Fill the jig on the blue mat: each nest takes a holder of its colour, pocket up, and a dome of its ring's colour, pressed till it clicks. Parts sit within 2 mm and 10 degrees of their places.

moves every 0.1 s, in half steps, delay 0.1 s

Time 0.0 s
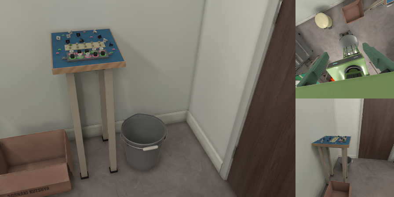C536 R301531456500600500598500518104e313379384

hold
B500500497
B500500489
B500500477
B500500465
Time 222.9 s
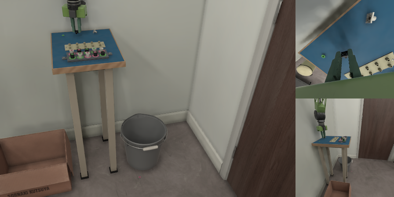C536 R412647594500600500600500491019e386496525

R489494466500532500500
R488498463500532500500
R488502463498532499500
R489508466498532499500
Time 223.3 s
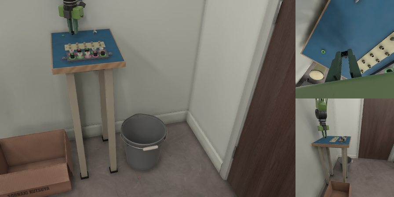C536 R410646586500600500594500467019e385490523

R490510470500532500500
R494510477500530500500
R496512486500524500500
R498514493500516500500
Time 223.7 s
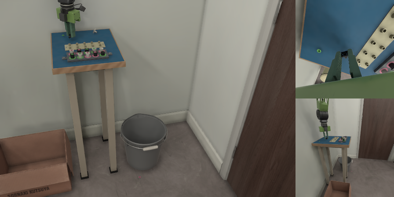C536 R408648580500600500584500446019e385488522

R499510498500510500500
R501504498500506500500
hold
R500500500
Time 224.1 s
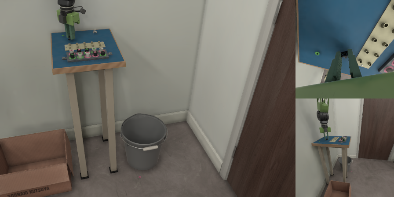C536 R408650579500600500580500440019e385489522

hold
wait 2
R500504500
R500510500
R500512500
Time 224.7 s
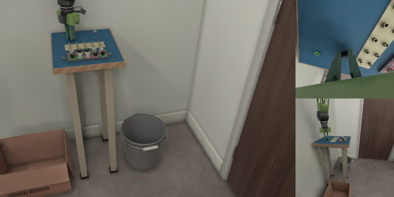C536 R408650579500600500580500440019e385489522

R500508500
R500504500
R500502500500500500510
R500502500500500500507
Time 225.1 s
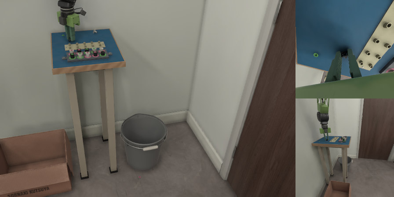C536 R408652580500600500580500440019e385490523

hold
hold
hold
hold
R500486500
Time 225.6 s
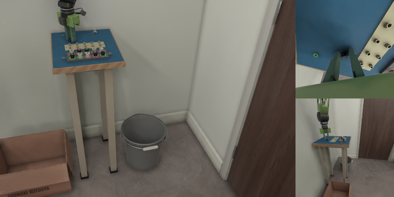C536 R408652580500600500580500440026e385491523

R500474500499500502500
R499474498492500506500
R497482497484500512500
R497488497479500515500
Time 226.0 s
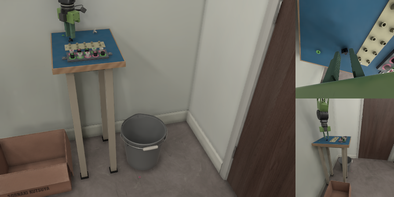C536 R408648579497600496580500440026e385488522

R497490495478500517503
R495494494478500517500
R495496494478500517500
R495496494478500517500
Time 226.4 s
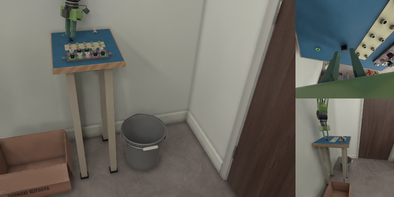C536 R407646578485597480580500440029e388494523

R496498493478500517500
R497500495478500517500
R497500497481500515500
R499502498486500511500
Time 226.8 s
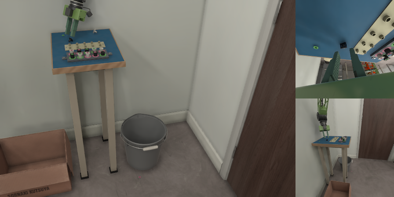C536 R406645577474590465580500440029e391503525

R499502498492500506500
R498500499495500503500
hold
R500500500
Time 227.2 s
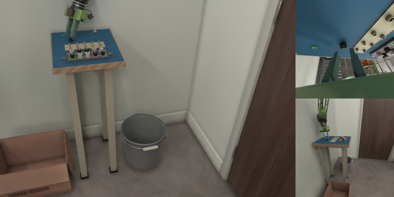C536 R406645577470586460580500440029e392509527

hold
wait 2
R500506500500498500500
R499514498
R499518498
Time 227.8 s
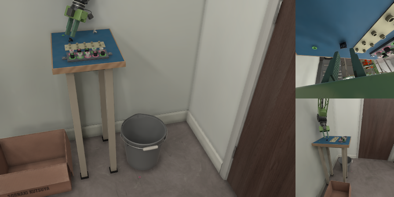C536 R406646577470587460580500441029e392510527

R500518500
R500518500
R500514500
R500508500
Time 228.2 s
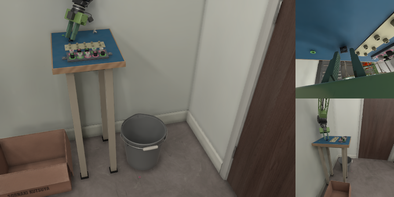C536 R406650576470586459581500441029e392513527

R500504500
hold
R500500500502500501485
hold
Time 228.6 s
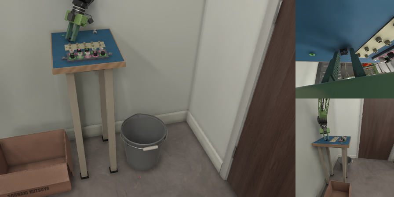C536 R406651576470586459581500441029e393514528

R500500500500500500500
hold
R500498500
R500490500
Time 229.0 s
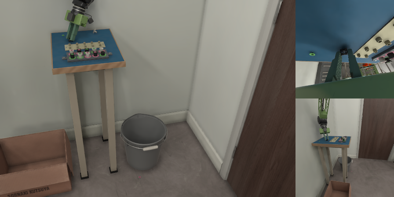C536 R406651576470587460581500441019e393514528

R500484500501498498500
R505482497505492491500
R508482494509486484500
R513482491513482479500
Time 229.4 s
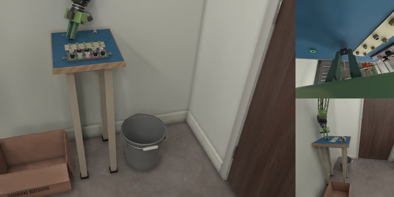C536 R406648576474588461582499443019e391510527

R520484489516478475500
R527486485518474476500
R532484478519474478500
R537484475518474480500
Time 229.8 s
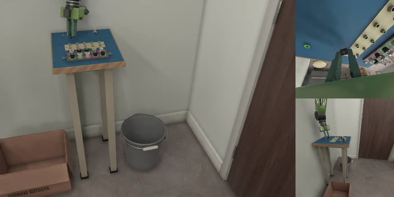C536 R410645574495595468589490456019e386496525

R544486471520472481500
R550490467522472483500
R553490463522472488500
R556492460523472492500
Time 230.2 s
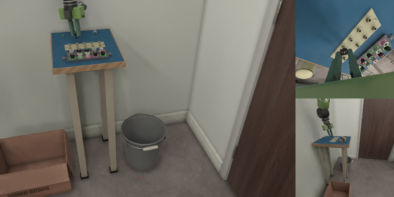C536 R420642567513598484595483473019e387483519

R557494456525474495500
R559494455528474498500
R559496455529474502500
R557498456528476504500
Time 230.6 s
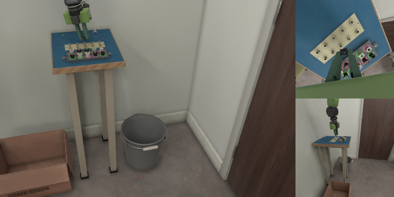C536 R432641558518598507598482490019e397474510

R556500460529478507500
R549502462531478509500
R544504465530478511500
R536506469530480513500
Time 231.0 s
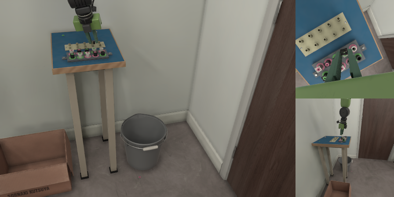C536 R443640550513595528599486503019e415472498

R533506474531480515500
R527506481531480515500
R519506485529480515500
R511506491525482514500
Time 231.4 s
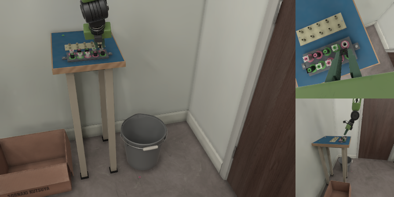C536 R451642543495585552598495518019e432476487

R508506494520486510500
R505504497514490508500
R502504501509494505500
hold
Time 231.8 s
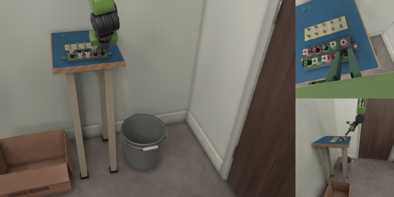C536 R453643542482576563596500528019e442483481

R500502500
R500502500500500500500
hold
hold
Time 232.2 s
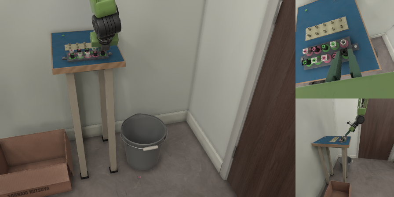C536 R453643542481574564596500529019e443484481

hold
R501504498
R501510498
R500512500
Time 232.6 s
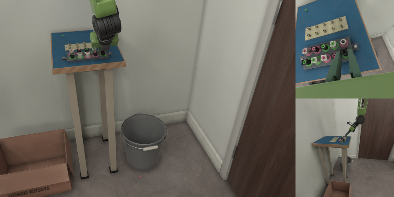C536 R453644542481574564596500529019e443485481

R500512500
R500512500
R500512500
R500512500
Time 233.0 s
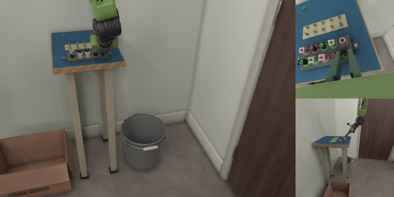C536 R453647542481574564596500529019e444487482

R500510500500500500510
R500506500500500500503
hold
R500500500
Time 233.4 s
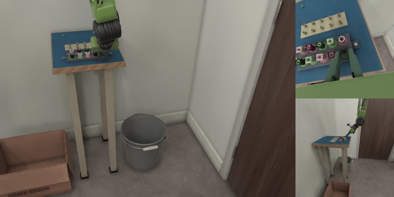C536 R453648542481574564596500529022e444489482

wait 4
R500482500
R499466502
R494468505493504494500
R488484511487508488500
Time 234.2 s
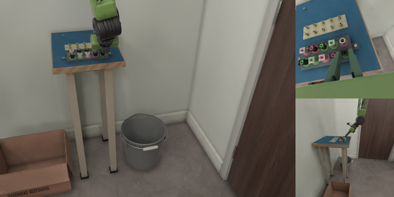C536 R453644542481574564596500529022e443486481

R474488526480510484500
R460490536477510481497
R446492547475510480500
R440494555476508482500
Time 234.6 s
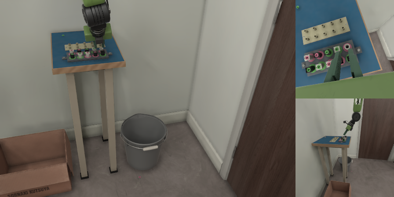C536 R448641547494584554597492523020e430477489

R435498558477506485500
R434498560481504486500
R434498560483504489500
R434500560484504491500
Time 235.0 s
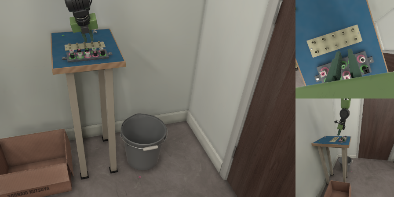C536 R434641559506591540597484521019e410473502

R436504560483504493500
R434504560485504494500
R434504562485504495500
R434506562486506498500
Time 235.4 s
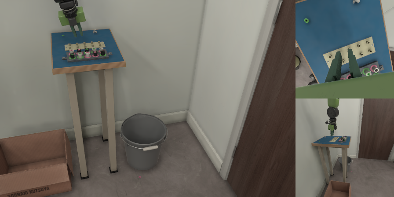C536 R419641572513595528596481520019e392475513

R432510561485508502500
R434514560484510506500
R435518556483514509500
R439520551481516513500
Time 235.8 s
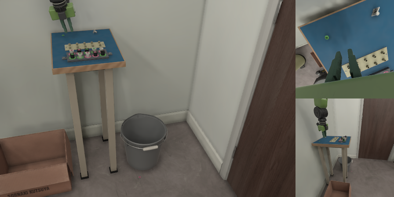C536 R405643586513598516597484516019e378481522

R456520537483514516500
R473518521487512515500
R489516509492510512500
R494512505496506507500
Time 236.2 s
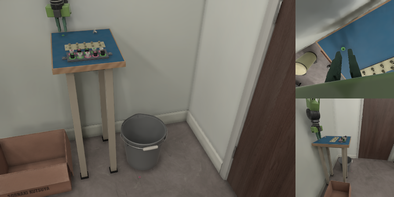C536 R394647594504600502600496507019e373490527

R499508502497502503500
hold
hold
hold
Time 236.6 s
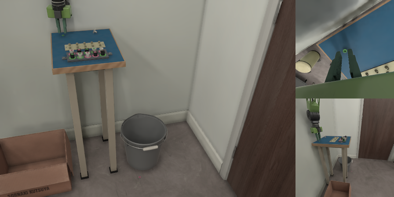C536 R394649594500600499600500504019e373493528

R500504500
R500510500
R500514500
R500514500
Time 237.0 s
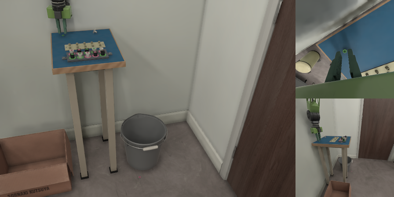C536 R394650594500600500600500504019e374494528

R500512500
R500510500
R500508500
hold
